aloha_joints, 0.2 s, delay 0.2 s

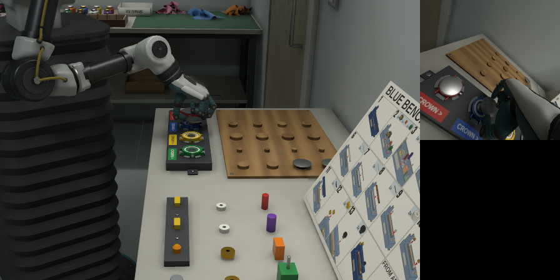R joints -30 14 128 -11 -67 38, 282 -315 36, 0 -1 -100, 90 -45 1, 24, tips 16 19 107, 16 73 108, 6 43 69, -10 41 62, -22 40 56. Torso joints 457. Base. Camera -411 -1452 551, 50 77 -39, 84 -54 2
[-0.525, 0.242, 2.234, -0.186, -1.167, 0.666, 0.25, 0.016, 0.019, 0.107, 0.016, 0.073, 0.108, 0.006, 0.043, 0.069, -0.010, 0.041, 0.062, -0.022, 0.040, 0.056, 0.457, 0.000, 0.000, 0.000]

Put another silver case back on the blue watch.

[-0.532, 0.194, 2.246, -0.167, -1.145, 0.563, 0.22, 0.016, 0.020, 0.107, 0.017, 0.070, 0.107, 0.006, 0.043, 0.069, -0.010, 0.041, 0.062, -0.021, 0.040, 0.056, 0.457, 0.000, 0.000, 0.000]
